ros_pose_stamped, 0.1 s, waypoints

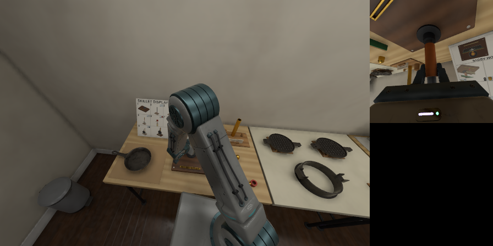R 460 222 122, 68 -26 -68, 36 93 0, 29. Base. Camera 2 168 792, 68 15 -71, 22 -98 0
pose: {position: {x: 0.4596, y: 0.2215, z: 0.1220}, orientation: {x: 0.168, y: 0.902, z: -0.072, w: 0.390}}
gripper: {position: 0.0286}
base: {forward: 0.0000, left: 0.0000, turn_left: 0.000}

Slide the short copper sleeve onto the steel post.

pose: {position: {x: 0.4595, y: 0.2217, z: 0.1093}, orientation: {x: 0.165, y: 0.906, z: -0.073, w: 0.383}}
gripper: {position: 0.0004}
base: {forward: 0.0009, left: 0.0000, turn_left: 0.000}
